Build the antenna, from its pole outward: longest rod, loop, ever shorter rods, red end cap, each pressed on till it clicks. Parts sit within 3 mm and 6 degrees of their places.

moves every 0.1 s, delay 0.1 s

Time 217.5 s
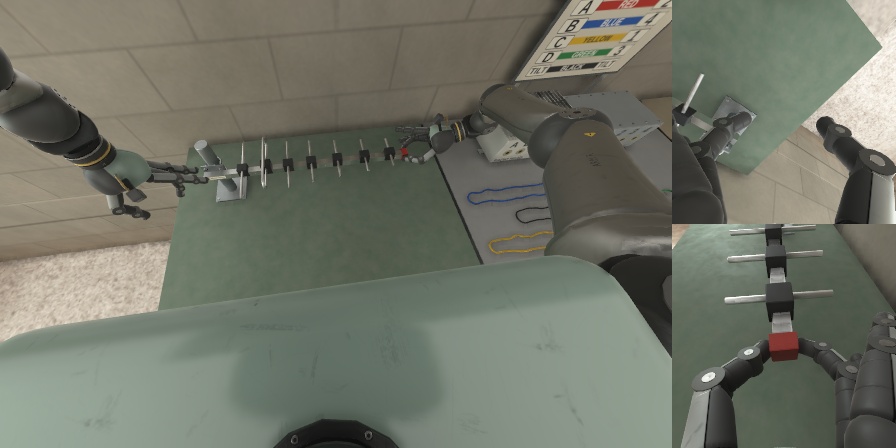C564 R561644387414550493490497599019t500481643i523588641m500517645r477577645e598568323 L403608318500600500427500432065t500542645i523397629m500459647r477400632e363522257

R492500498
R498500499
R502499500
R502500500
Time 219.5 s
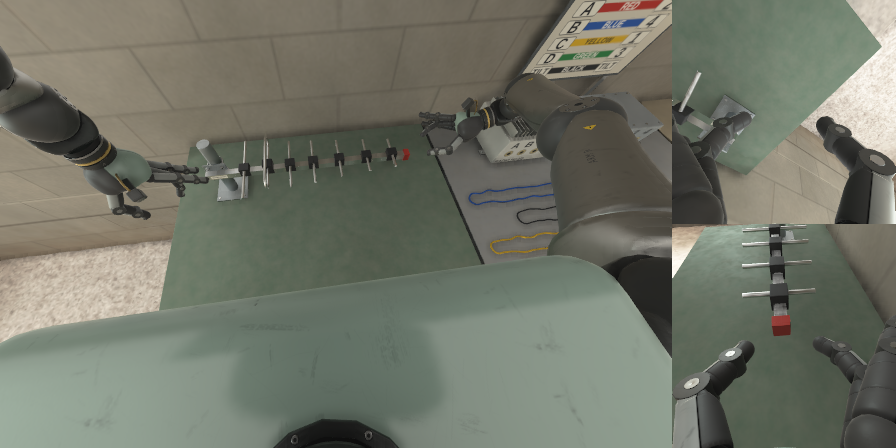C564 R579632390413549492489497599061t500459644i523597634m500538646r477599632e601564324 L403608318500600500427500432065t500542645i523397629m500459647r477400632e364522257

R519486501i500507494e500503499
R516494500i500504496e500508498
R509499499i500502498e499508499
R503499498i500501499
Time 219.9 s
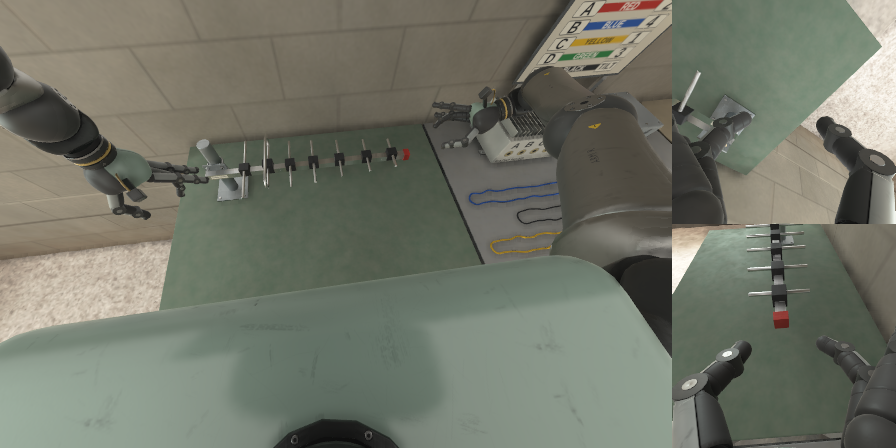C564 R587627391413549491488497599065t500458644i523601630m500540646r477602630e602562323 L403608318500600500427500432065t500542645i523397629m500459647r477400632e364522257

hold
Rr500500499
hold
Rr500501499
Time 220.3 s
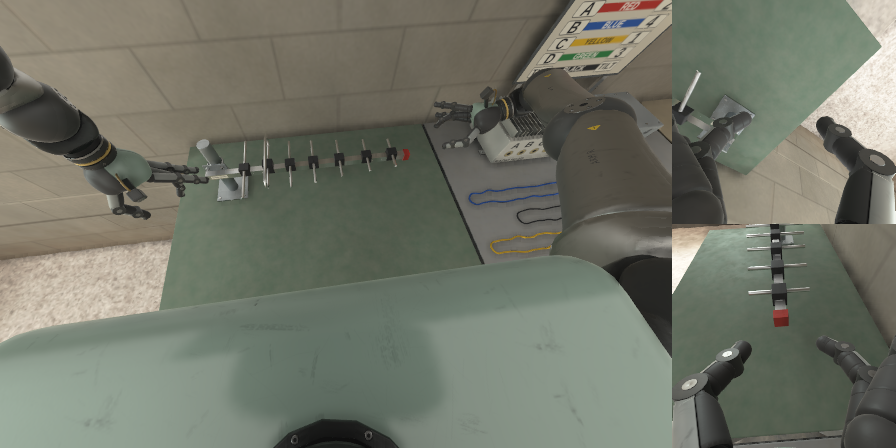C564 R587627391413549491488497599065t500458644i523603629m500540646r477601630e603563323 L403608318500600500427500432065t500542645i523397629m500459647r477400632e364522257

hold
R498498497
hold
hold
hold
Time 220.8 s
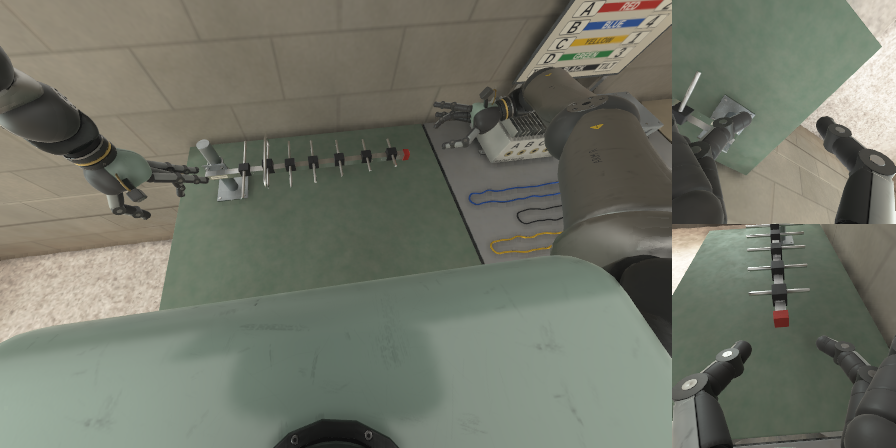C564 R587627391413549491489497599065t500458644i523603629m500540646r477603629e603562323 L403608318500600500427500432065t500542645i523397629m500459647r477400632e364522257

hold
hold
hold
hold
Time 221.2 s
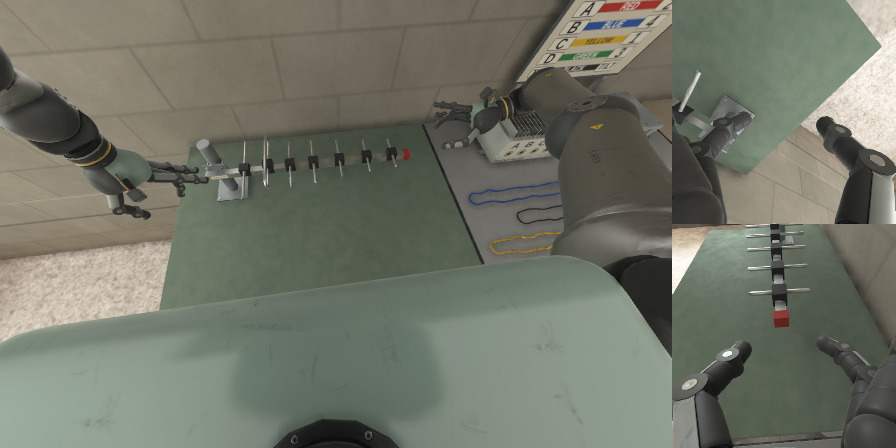C564 R587627391413549491489497599065t500458644i523603629m500540646r477603629e603562323 L403608318500600500427500432065t500542645i523397629m500459647r477400632e364522257

hold
hold
hold
hold
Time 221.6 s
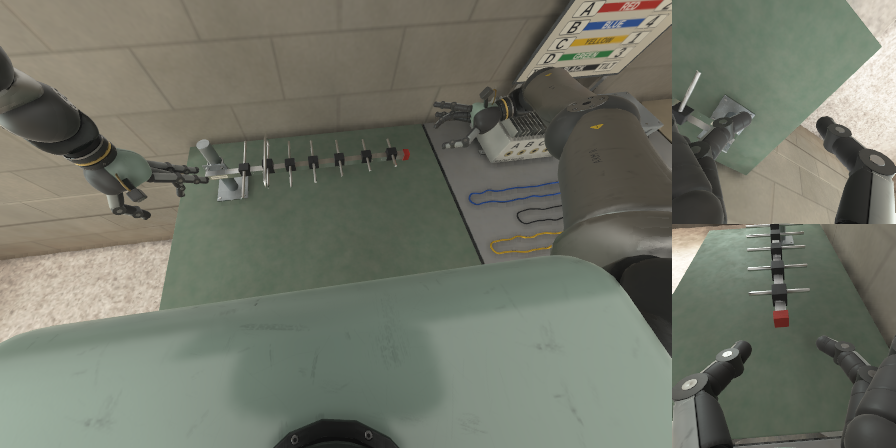C564 R587627391413549491488497599065t500458644i523603629m500540646r477603629e603562323 L403608318500600500427500432065t500542645i523397629m500459647r477400632e364522257

done
